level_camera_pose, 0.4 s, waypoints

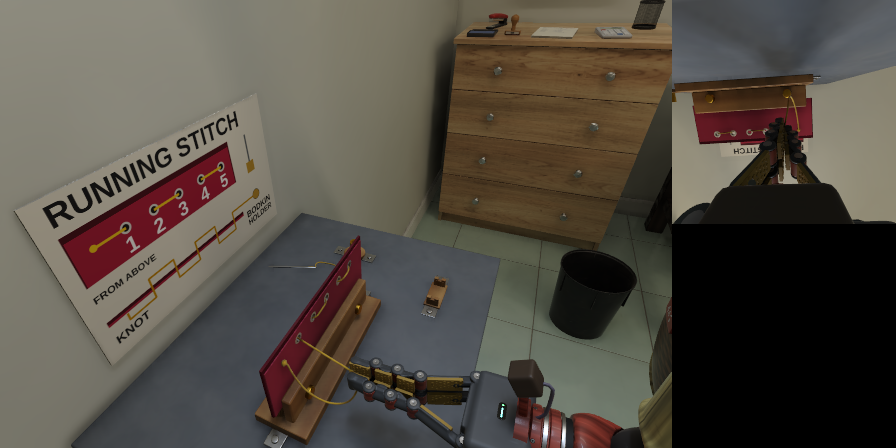R 9 413 272, -89 9 44, -45 -2 -89, 0. Camera 506, -3 57 82, 100 6 0
R502603318411509544455498411000

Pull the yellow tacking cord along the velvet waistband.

R507582315421545542445478420000
